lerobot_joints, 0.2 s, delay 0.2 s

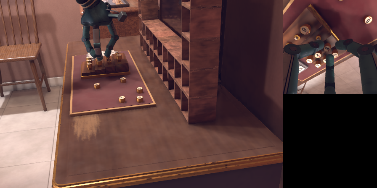R joints 46 -4 97 12 -55 162, 328 -232 842, 0 0 -100, -85 52 0, 27, tips 0 -22 152, 18 11 152, -19 11 152. Torso joints 804. Base. Camera -482 -825 1143, 80 45 -41, 47 -88 -5
{"j1.pos": 46.2, "j2.pos": -4.4, "j3.pos": 97.3, "j4.pos": 11.8, "j5.pos": -54.5, "j6.pos": 161.7, "grip.pos": 18, "thumb_x.pos": 0.0, "thumb_y.pos": -21.8, "thumb_z.pos": 152.2, "index_x.pos": 18.3, "index_y.pos": 10.6, "index_z.pos": 151.5, "middle_x.pos": -18.8, "middle_y.pos": 10.9, "middle_z.pos": 152.4, "t1.pos": 803.5, "forward.pos": 0.0, "left.pos": 0.0, "turn_left.pos": 0.0}

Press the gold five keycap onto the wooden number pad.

{"j1.pos": 58.6, "j2.pos": 2.6, "j3.pos": 88.5, "j4.pos": 11.0, "j5.pos": -52.7, "j6.pos": 162.5, "grip.pos": 19, "thumb_x.pos": 0.0, "thumb_y.pos": -22.8, "thumb_z.pos": 152.2, "index_x.pos": 19.8, "index_y.pos": 11.3, "index_z.pos": 152.4, "middle_x.pos": -18.9, "middle_y.pos": 11.2, "middle_z.pos": 152.6, "t1.pos": 803.5, "forward.pos": -0.2, "left.pos": 0.0, "turn_left.pos": 0.0}
